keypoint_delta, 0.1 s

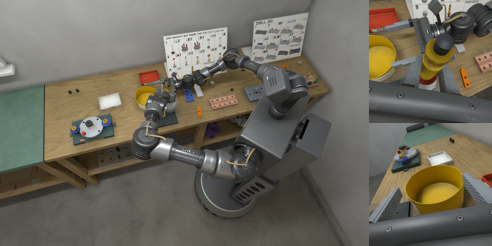R -129 1129 852, -96 20 -19, -20 1 98, 110. L -45 1021 754, 19 65 73, 97 -2 -23, 29. Base. Camera 1244, 4 88 48, 100 -4 0

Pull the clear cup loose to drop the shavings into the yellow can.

R502502499501503496499500505 L486453511463498513518496498 B500500500
